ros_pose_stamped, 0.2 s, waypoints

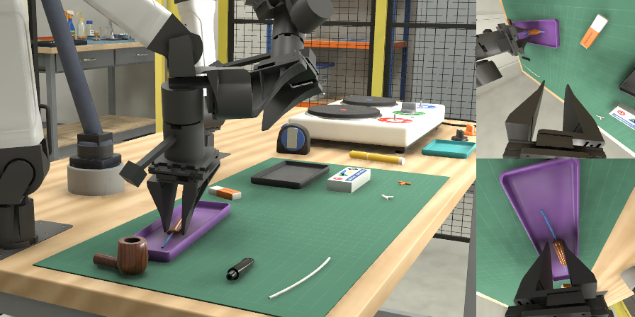R 258 -195 19, -6 19 -98, -99 -10 4, 24. L 289 56 139, 19 -65 -74, 21 76 -61, 39. Camera 713 -1070 322, -37 91 -21, 92 38 1
right_pose: {position: {x: 0.2584, y: -0.1946, z: 0.0191}, orientation: {x: -0.735, y: 0.671, z: 0.087, w: 0.049}}
right_gripper: {position: 0.0238}
left_pose: {position: {x: 0.2886, y: 0.0558, z: 0.1394}, orientation: {x: 0.066, y: 0.930, z: -0.338, w: 0.127}}
left_gripper: {position: 0.0385}

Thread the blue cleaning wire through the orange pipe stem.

right_pose: {position: {x: 0.2583, y: -0.1944, z: 0.0191}, orientation: {x: -0.735, y: 0.670, z: 0.087, w: 0.050}}
right_gripper: {position: 0.0240}
left_pose: {position: {x: 0.2884, y: 0.0558, z: 0.1392}, orientation: {x: 0.065, y: 0.930, z: -0.339, w: 0.126}}
